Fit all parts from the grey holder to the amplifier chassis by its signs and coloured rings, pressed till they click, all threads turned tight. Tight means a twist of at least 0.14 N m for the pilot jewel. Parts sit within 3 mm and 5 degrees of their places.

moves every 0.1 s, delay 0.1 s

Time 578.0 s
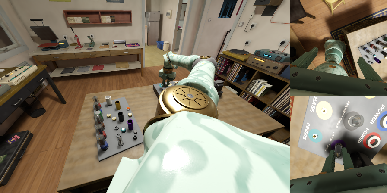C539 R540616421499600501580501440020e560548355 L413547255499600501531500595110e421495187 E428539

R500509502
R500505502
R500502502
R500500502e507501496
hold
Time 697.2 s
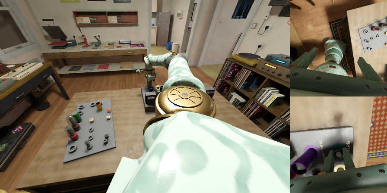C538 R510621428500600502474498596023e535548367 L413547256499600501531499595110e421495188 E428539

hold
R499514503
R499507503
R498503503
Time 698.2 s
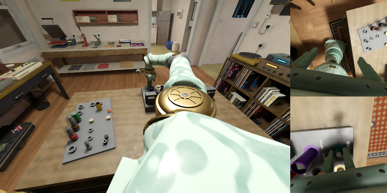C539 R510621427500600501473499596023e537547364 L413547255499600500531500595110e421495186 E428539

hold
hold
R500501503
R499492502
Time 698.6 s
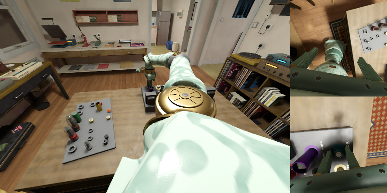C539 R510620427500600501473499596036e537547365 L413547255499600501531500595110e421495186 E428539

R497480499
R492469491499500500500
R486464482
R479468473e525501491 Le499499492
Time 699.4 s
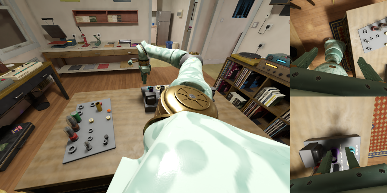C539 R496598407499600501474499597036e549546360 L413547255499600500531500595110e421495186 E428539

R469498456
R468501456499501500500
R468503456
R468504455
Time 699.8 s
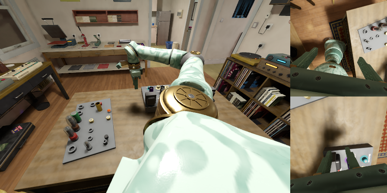C539 R482596388500600502475498597036e548545361 L413547255499600500531500595110e421495186 E428539

R468506455498501500500
R469507456
R469508456499501500500
R469508455
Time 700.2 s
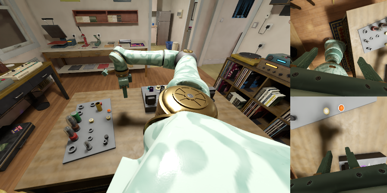C539 R469598368500600501476499597036e539544364 L413547255499600500531500595110e421495186 E428539

R469508455
R469509456e462494506 Le499499493
R469510456499501500500
R469509457
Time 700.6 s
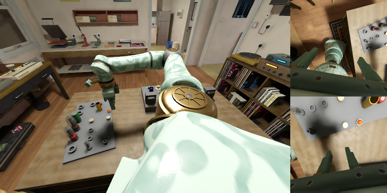C539 R457601350500600501477499597036e527544366 L413547255499600500531500595110e421495186 E428539

R469511457
R469512457
R469514457499501501500
R471517460
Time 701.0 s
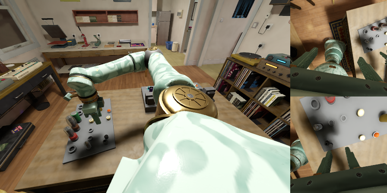C539 R442606328500600501478499597036e501544365 L413547255499600500531500595110e421495186 E428539

R474520464e454505485
R481521474
R489521486
R495515495
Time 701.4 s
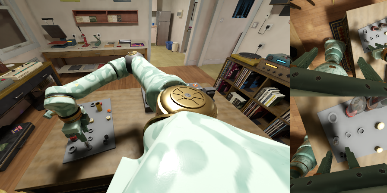C539 R433613315500600501478499598036e488546361 L413548255499600500531500595110e421495186 E428539

R498508500
hold
hold
hold
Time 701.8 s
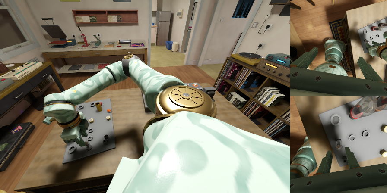C539 R432617314499600500478500598036e486548360 L413548255499600500531500595110e421495186 E428539

hold
hold
hold
R499500501
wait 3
R498507502
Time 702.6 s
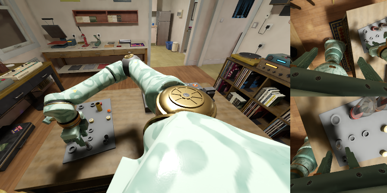C539 R432616314500600500478500598036e486548360 L413548255499600500531500595110e421495186 E428539

R497514503
R498520502
R499522501
R499519501
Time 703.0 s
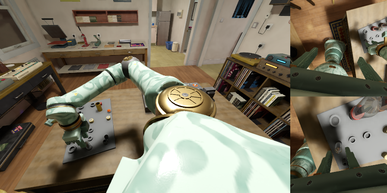C539 R431621314500600500479500598036e486551359 L413548255499600500531500595110e421495186 E428539

R499515502
R500510501
R500505501
hold
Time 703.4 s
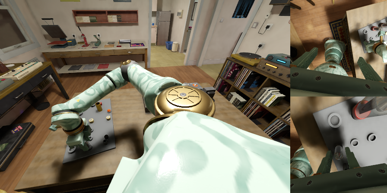C539 R431628314500600500479500598036e485554359 L413548255499600500531500595110e421495186 E428539

hold
R499501502500500500464
hold
hold
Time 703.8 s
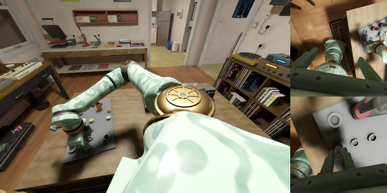C539 R431628314500600500478499598020e485554359 L413548255499600500531500595110e421495186 E428539

hold
R499501501
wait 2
R500491502
R503480505
R513475516
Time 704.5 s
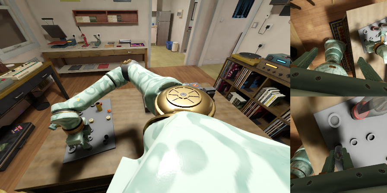C539 R432623315499600501478499598020e487552359 L413548255499600500531500595110e421495186 E428539

R522475527
R528477533
R532480536
R533483537
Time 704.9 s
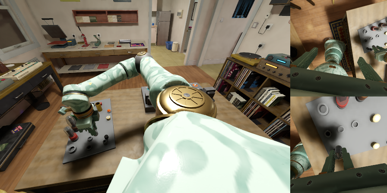C539 R444613328499600500478500598020e505546365 L413548255499600501531500595110e421495186 E428539

R534484537
R535485537
R535485537
R535485536
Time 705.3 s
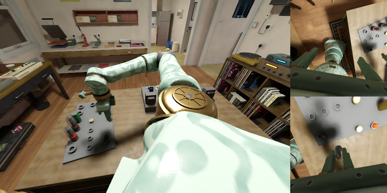C539 R459605343499600500478500598020e528544366 L413548255499600501531500595110e421495186 E428539

R535486536500501499500
R536487536
R536488536
R537487536e536506486
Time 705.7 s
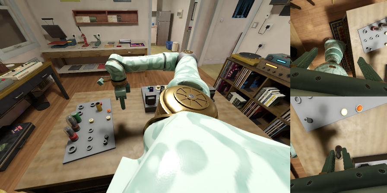C539 R474599356499600500479500598020e543545363 L413548255499600501531500595110e421495186 E428539

R538487535e533506484
R538488535e531503483
R538488535e526500484
R539489534
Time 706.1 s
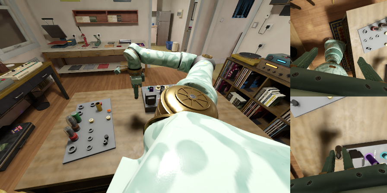C539 R493592372499600500479500598020e561547354 L413547255499600501531500595110e421495186 E428539

R539490534
R540491534
R541492533
R541493532e515494487
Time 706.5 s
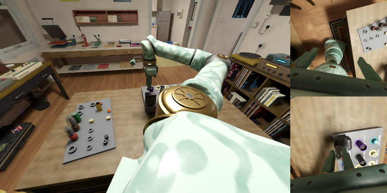C539 R511588386499600500479500598020e570544348 L413547255499600501531500595110e421495186 E428539

R542494532e513495488
R542497532e511494489
R543500531500501499500
R544503531
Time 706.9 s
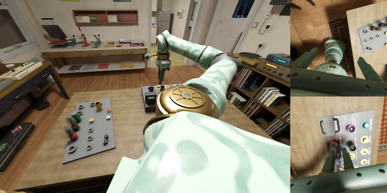C539 R530585398499600500480500598020e574541344 L413547255499600501531500595110e421495186 E428539

R544507530
R542514528e505502495
R539522527e502507498
R531532522e501511499
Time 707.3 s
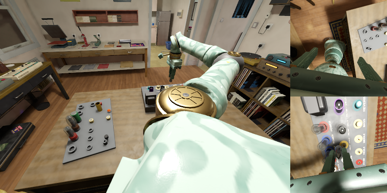C539 R549591409499600500480500598020e573542344 L413547255499600501531500595110e421495186 E428539

R522537516e502513498
R513534510e503512497
R505528506e503512496
R501517504
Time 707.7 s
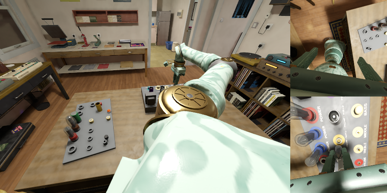C539 R555604413500600500480500598020e572547345 L413548255499600501531500595110e421495186 E428539

R500508503
hold
hold
hold
hold
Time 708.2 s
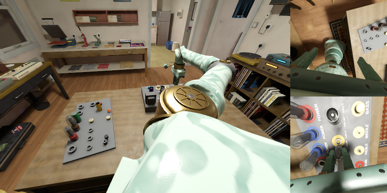C539 R556607413500600500480500598020e572549345 L413547255499600501531500595110e421495186 E428539

R495509502
R491516502
R493516502
R497514502
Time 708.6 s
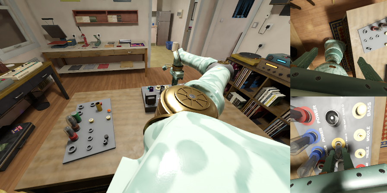C539 R554611413500600500480500598020e571550346 L413547255499600500531500595110e421495186 E428539

R499511501
R500507502
R500506502
R499505502
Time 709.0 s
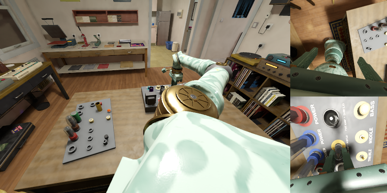C539 R553614413500600500480500598020e571552346 L413547255499600501531500595110e421495186 E428539

hold
hold
R499502502
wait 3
R499506502
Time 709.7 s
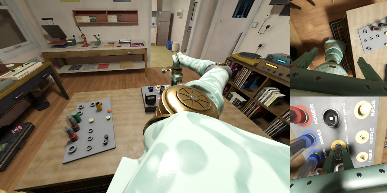C539 R553615413500600500480500598020e571552346 L413547255499600500531500595110e421495186 E428539

R499509502
R499510503
R498513503500500500500e504507494
hold
